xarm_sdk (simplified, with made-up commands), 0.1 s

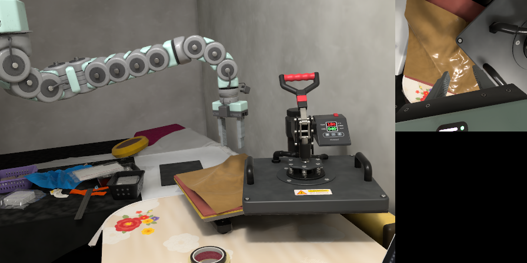R 779 -27 1006, 1 0 -100, 66 -75 1, 58. Base. Camera 423 -1310 1382, 18 95 -24, 98 -20 -8
arm.set_servo_cartesian([778.9, -26.6, 1006.4, 179.7, -0.5, 41.1])
arm.set_gripper_position(450)
base.move(0.0, 0.0, 0.0)

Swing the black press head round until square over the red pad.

arm.set_servo_cartesian([780.4, -64.0, 1015.4, 179.8, 0.0, 50.1])
base.move(0.0, 0.1, 0.0)
